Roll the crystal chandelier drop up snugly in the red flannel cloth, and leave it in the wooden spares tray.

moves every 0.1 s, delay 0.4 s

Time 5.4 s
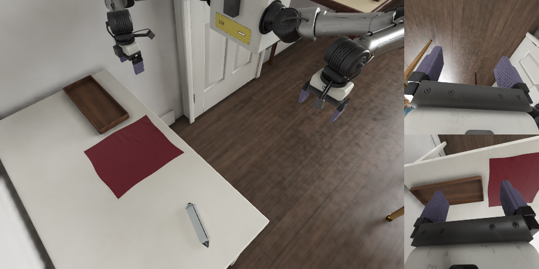C553 R434663455500600500568500426094e416628533 L590643378500600500433500574094e658601424

hold
B500500502
B501500509
B502500518
B503500527
B503500536
B504500544
B505499551
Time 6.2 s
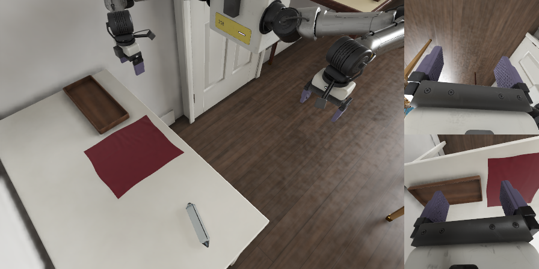C553 R435663451500600500570500428094e416628529 L594643379500600500431500572094e660601427

B506499558
B506499564
B507499569
B507498573
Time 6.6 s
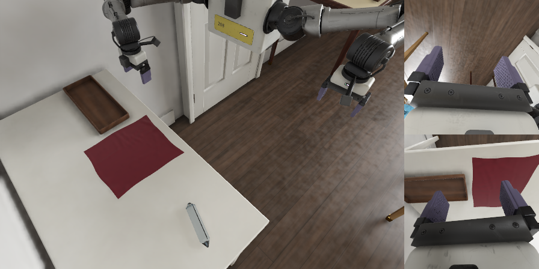C553 R443663438500600500577500436094e415628517 L608643383500600500423500564094e667601436

B507497576
B508497579
B508497581
B508496581
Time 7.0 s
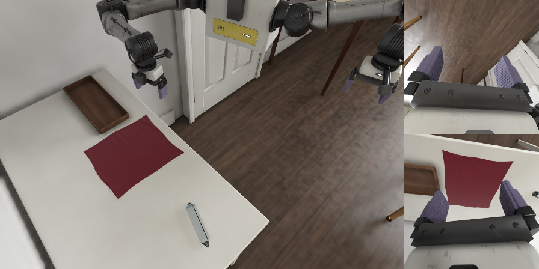C553 R460663416500600500588500453094e417628488 L633643395500600500412500547094e680601458

B507495580
B507495578
B506496576
B505495572
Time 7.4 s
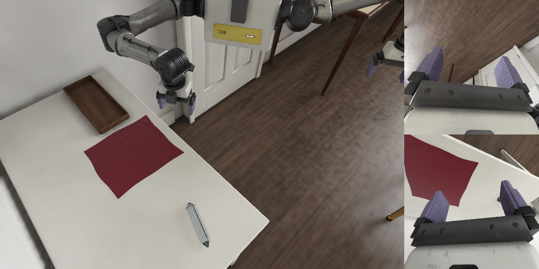C553 R486663395500600500597500476094e426628455 L658643417500600500403500525094e689601488

B505495567
B505496561
B503496556
B502496549
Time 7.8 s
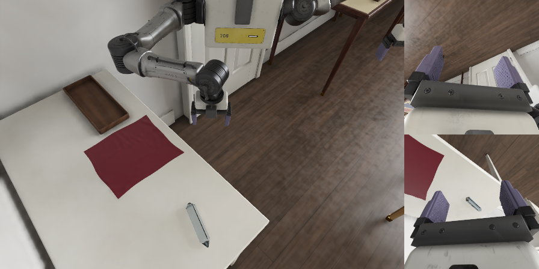C553 R518663381500600500600500502094e447628420 L678643447500600500400500498094e689601528

B502497541
B502497532
B501498524
B501499515
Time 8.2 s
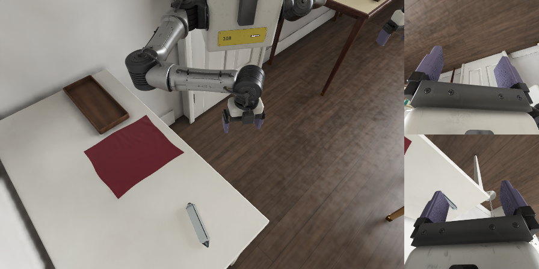C553 R537663377500600500598500518094e459628406 L686643467500600500401500483094e684601547

B500500507
hold
hold
hold
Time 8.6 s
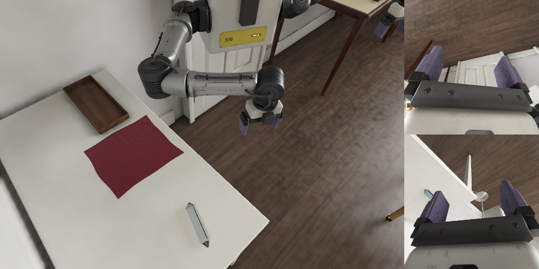C553 R549663376500600500596500527094e470628397 L689643480500600500403500474094e679601560

hold
hold
hold
R500500499
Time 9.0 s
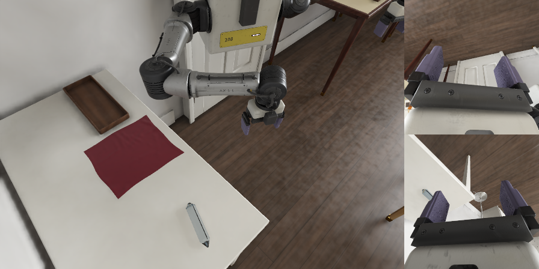C553 R550663376500600500596500527094e472628396 L689643481500600500404500473094e679601562

R500501493500500499500
R500502483499499497500
R499504471498498494500e498512500
R495507459496497492500e498519501
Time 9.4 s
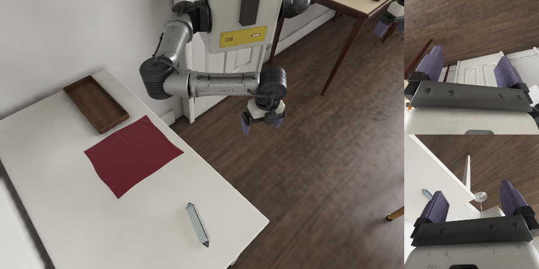C553 R550663376500600500596500527094e472628396 L689643481500600500404500473094e679601562

R489513448495497492500e497522501
R480518441494497493500e497526502
R470525438493497495500e496527503
R460533439493497497500e496528504
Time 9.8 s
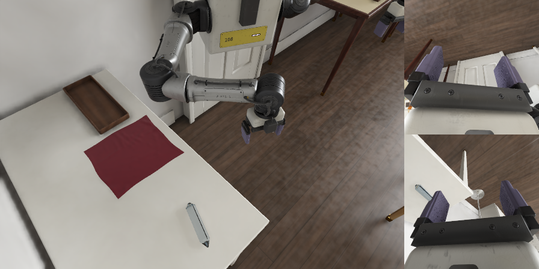C553 R550664367506600498595494529094e471631396 L689643481500600500404500473094e679601562

R450540443493497500500e496530505
R443545451494497502500e495528506
R440548462496497504500e494525507
R442547472497498505500e495523506
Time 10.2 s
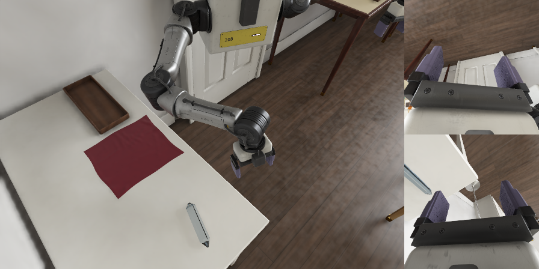C553 R540673341516598490593488535094e471641397 L689643481500600500404500473094e679601562

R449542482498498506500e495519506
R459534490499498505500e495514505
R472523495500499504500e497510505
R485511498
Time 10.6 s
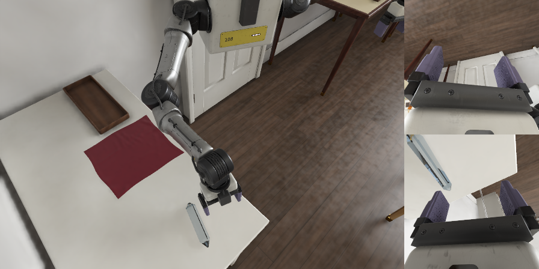C553 R515693321513598485592494539094e469653399 L689643481500600500404500473094e679601562

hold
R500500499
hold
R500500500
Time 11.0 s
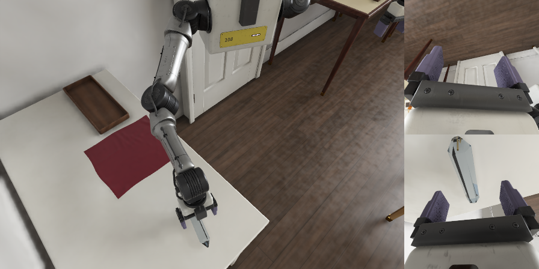C553 R499706318507599484591500542094e467660401 L689643481500600500404500473094e679601562

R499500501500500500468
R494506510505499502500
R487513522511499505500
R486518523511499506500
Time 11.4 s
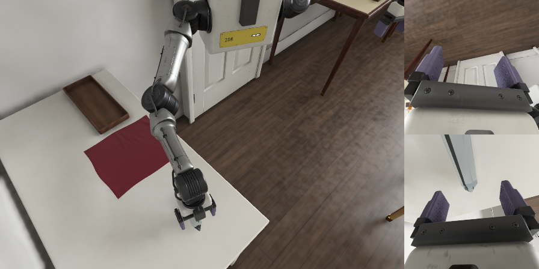C553 R499706317507598484591500541094e467660401 L689643481500600500404500473094e679601562

R490518518508499504500
R495517511505500502500
R497517505
R499512502
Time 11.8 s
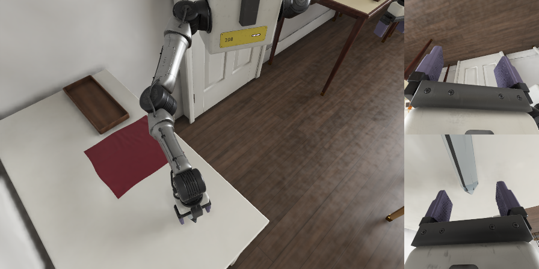C553 R495711324502600496591500542072e465662403 L689643481500600500404500473094e679601562

hold
hold
hold
hold
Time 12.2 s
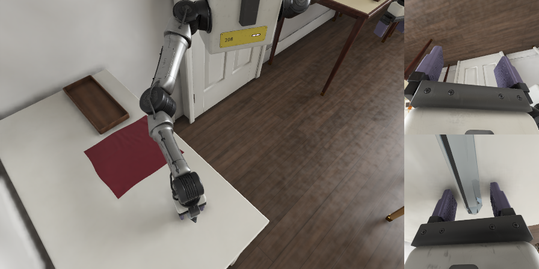C553 R493717327500600500591500543062e465665404 L689643481500600500404500473094e679601562

R493500513500499500500
R487500523
R488501519
hold
hold
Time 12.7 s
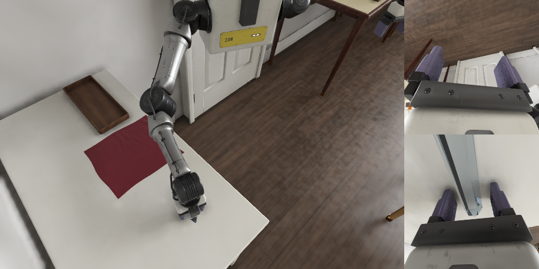C553 R493717328500600500590500543062e465665404 L689643481500600500404500473094e679601562

R501499499
R499500501
R498501501500500500460
R500500500500500500460
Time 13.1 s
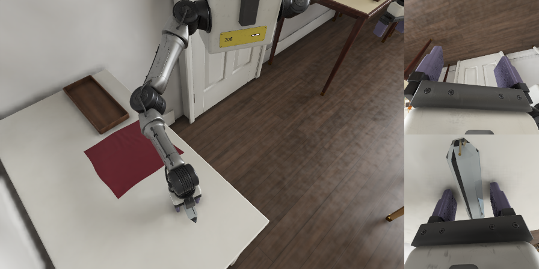C553 R490717334500600500590500543062e455668408 L689643481500600500404500473094e679601562

R501500499500500500460
R500500500
R499500501500500500460
R500500500500500500460
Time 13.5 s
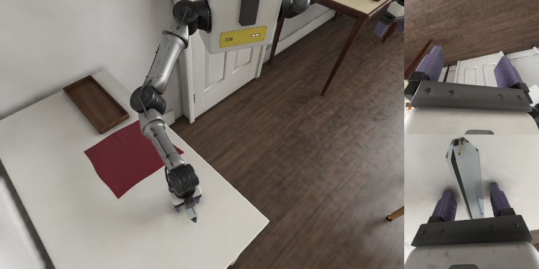C553 R489717334500600500590500543062e455668408 L689643481500600500404500473094e679601562

R500500499500500500464
hold
R500498500
R497487502
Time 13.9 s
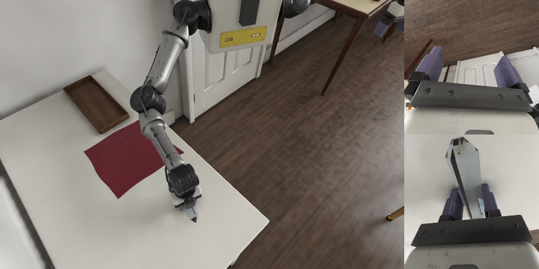C553 R489717334500600500590500543034e455668408 L689643481500600500404500473094e679601562

R492476506500499500500
R482475512500498500500
R473481519500497500500
R465488526500496500500e458492521
R462491530500496500500
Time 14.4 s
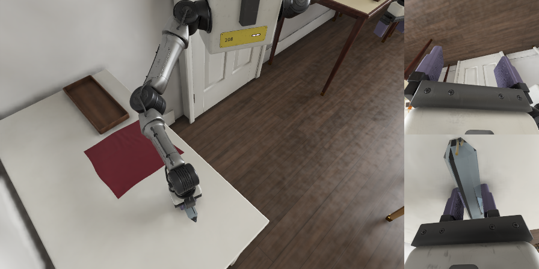C553 R489716335500600500590500543033e454667408 L689643481500600500404500473094e679601562

R460493531501495500500
R461494530501495499500
R460496530500495500500
R460498530500495500500
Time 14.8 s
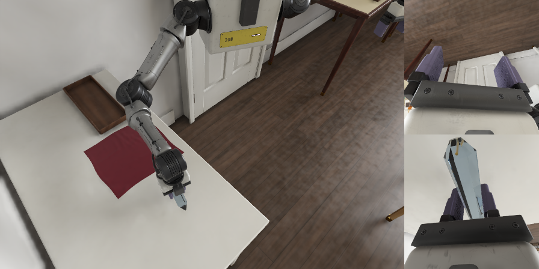C553 R478707342499600499588501547033e439664414 L689643481500600500404500473094e679601562

R460501530501495500500
R460504530501496500500
R460506530500496500500
R461506530500495500500
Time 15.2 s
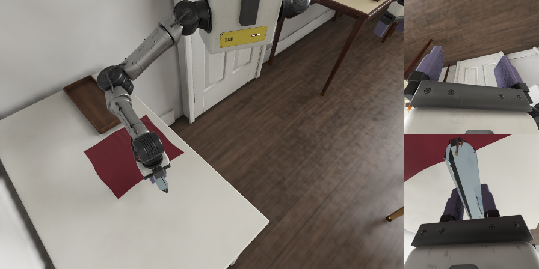C553 R461705356500600499584501554033e421659428 L689643481500600500404500473094e679601562

R462507529500495500500
R464508527500496500500
R472510520500497500500
R482512513
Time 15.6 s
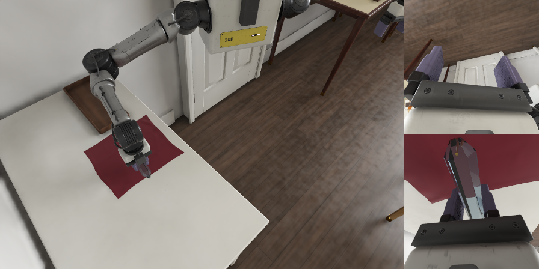C553 R443707369500600500580500559033e408651442 L689643481500600500404500473094e679601562

R491515507501499500500
R496515503
R498509501
hold
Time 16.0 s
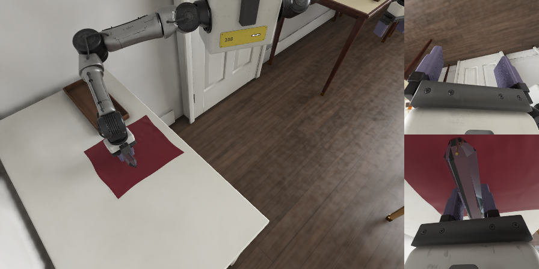C553 R428711381500600499576500565033e401639453 L689643481500600500404500473094e679601562

hold
hold
R500500500499500500511
R500500500
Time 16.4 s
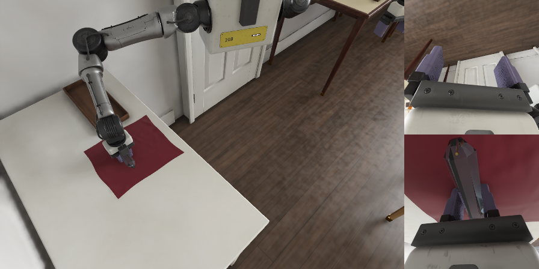C553 R426717383500600500576500565033e400640454 L689643481500600500404500473094e679601562

hold
hold
hold
hold
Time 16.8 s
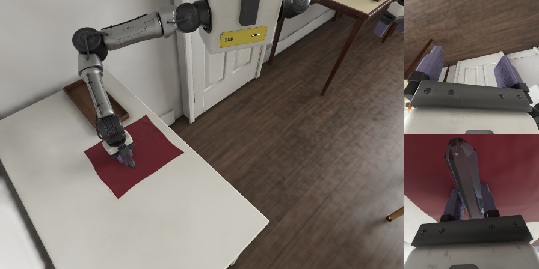C553 R426717383500600499576500565033e400640454 L689643481500600500404500473094e679601562

R500498500
R500485500
R498473498
R489477490
R480488482
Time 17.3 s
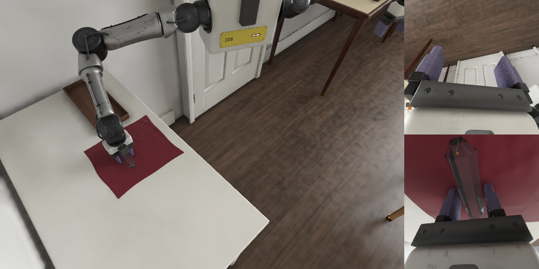C553 R426717383500600499576500565044e400639454 L689643481500600500404500473094e679601562

R474500476
R471508473
R470514473
R473517476
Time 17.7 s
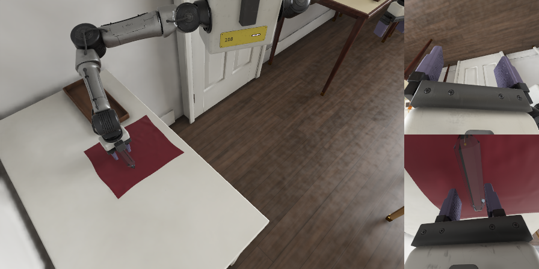C553 R423709381500600499576501565044e400637455 L689643481500600500404500473094e679601562

R484512485500500501500
R494505495
hold
hold
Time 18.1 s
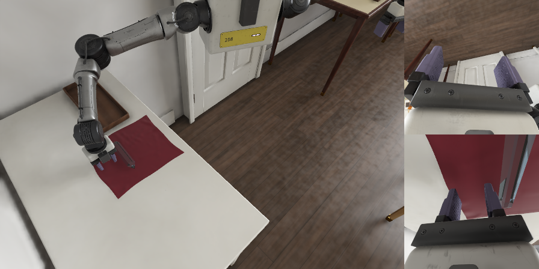C553 R411711370500600500576500565044e403645449 L689643481500600500404500473094e679601562

R500507500500500500488
R500513499
R501512500
R500508500
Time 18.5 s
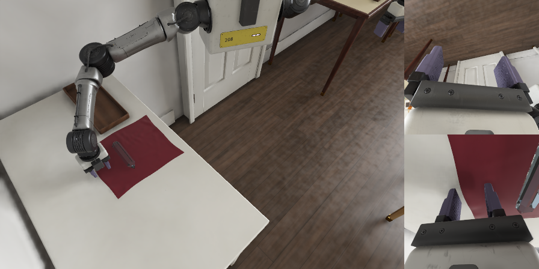C553 R407714366500600500576500565044e406649446 L689643481500600500404500473094e679601562

R500505501
R500505501500500500497
R500505501500500500490e500497500
hold
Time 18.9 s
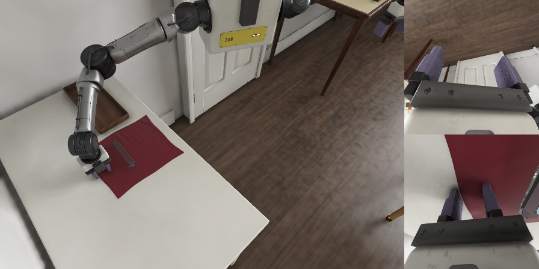C553 R407718366500600500576500565033e407651445 L689643481500600500404500473094e679601562

R501505501500500501509
hold
hold
hold
